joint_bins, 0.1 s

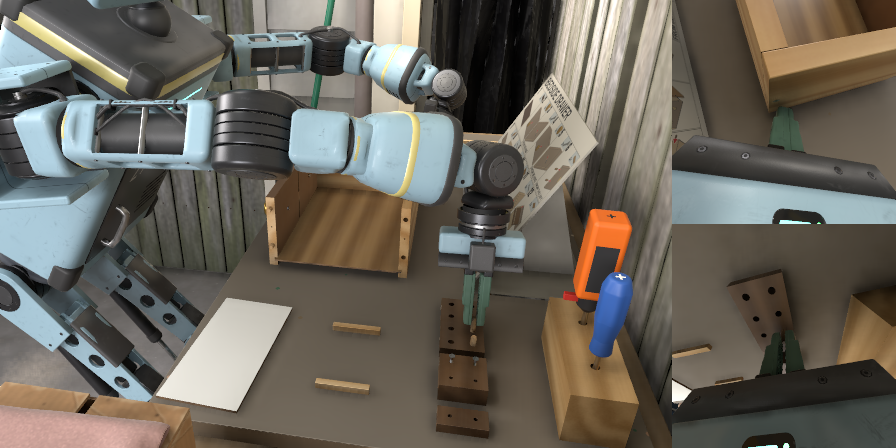R joints 130 12 -123 44 -75 82 -61, 689 -240 66, 1 -25 -97, 100 0 1, 6. L joints 121 41 -102 65 133 -84 79, 576 244 68, -29 -53 -80, -88 48 0, 0. Torso joints 346. Base. Camera 618 -916 551, -16 87 -46, 98 18 0

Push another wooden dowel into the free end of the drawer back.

133 138 136 138 135 127 127 0 128 128 128 128 128 128 128 0 128 128 128 128
